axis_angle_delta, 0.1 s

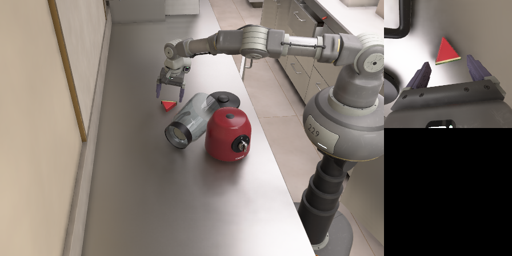R 496 -521 44, 10 -8 -99, 79 -60 13, 87. Camera 1054 626 918, -39 -67 -64, -87 50 1

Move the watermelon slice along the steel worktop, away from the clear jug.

position: 0.2 -0.2 -2.0; rotation: -0.59 -0.79 -0.19 0.2
